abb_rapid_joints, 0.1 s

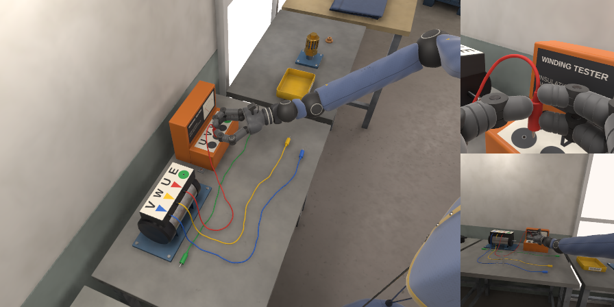R joints 64 39 -98 94 15 2 155, 894 65 149, 53 84 -12, 85 -53 5, 5, tips 0 -16 159, 15 9 160, -15 13 161. Torso joints 730. Camera 196 654 1099, 47 -44 -76, -70 -71 -2
MoveAbsJ [64.3,38.7,-98.4,94.4,15.2,2.0,154.7], vmax, fine, tool0;
g_MoveTo 4.6;
Set_thumb [0.0,-15.9,159.0];
Set_index [15.2,9.4,160.4];
Set_middle [-15.2,12.9,160.5];
Set_torso [729.9];

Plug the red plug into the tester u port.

MoveAbsJ [59.8,36.7,-96.2,91.4,21.7,6.1,154.5], vmax, fine, tool0;
g_MoveTo 0.0;
Set_thumb [0.0,-1.9,150.0];
Set_index [15.2,-2.1,152.9];
Set_middle [-15.2,-0.1,153.5];
